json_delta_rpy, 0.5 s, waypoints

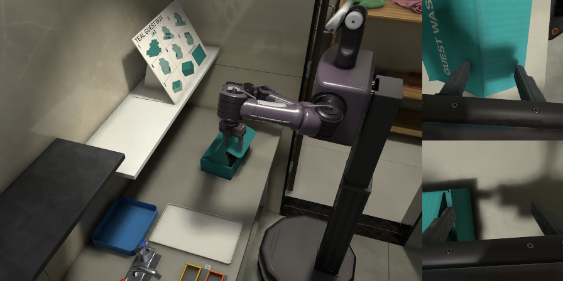R 512 -188 86, 29 10 -95, -6 -99 -12, 110. L 428 57 169, -7 1 -100, -98 20 7, 64. Base. Camera 52 1225 1276, 29 -69 -66, -93 -37 -2

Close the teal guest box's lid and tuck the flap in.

{"right": {"position": {"x": -0.2, "y": -1.5, "z": -13.8}, "rotation": {"roll": -2.8, "pitch": 1.1, "yaw": -0.2}}, "left": {"position": {"x": -2.7, "y": -31.2, "z": -4.0}, "rotation": {"roll": 0.1, "pitch": -1.0, "yaw": 6.3}}, "base": {"forward": -0.4, "left": -0.4, "turn_left": 0.0}}
